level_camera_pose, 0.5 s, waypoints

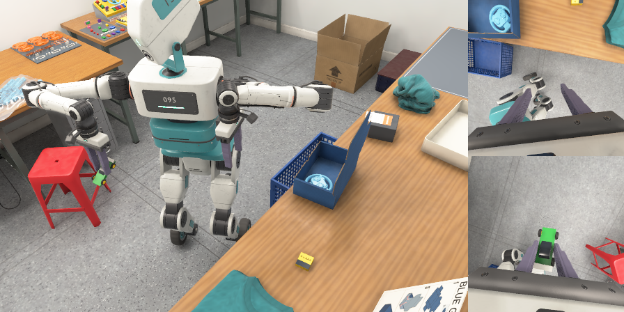R -555 901 954, -2 100 -7, -88 2 47, 41. L -51 822 911, 1 100 3, -39 3 -92, 77. Base. Camera 1058, -4 67 74, 100 6 0
R361725488498600493412502547041 L487706478501600503461503408077 B500500500

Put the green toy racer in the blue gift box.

R362725488499600493412502547035 L488706478501600503461503408077 B462499553
